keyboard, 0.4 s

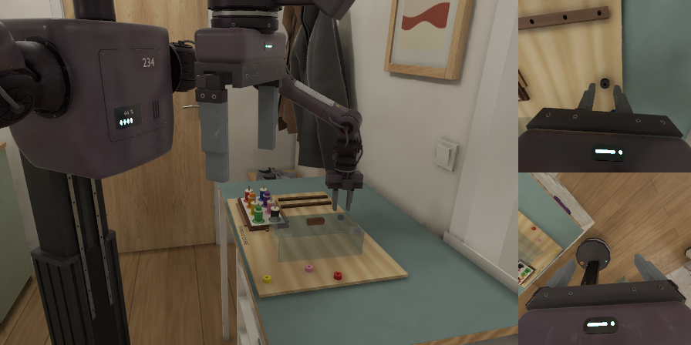R -13 108 369, 0 100 0, -40 0 -92, 110. L 277 502 1080, 0 100 0, 100 0 3, 33. Base. Camera 559, 0 34 94, 100 -1 0

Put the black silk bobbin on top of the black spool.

L> f18
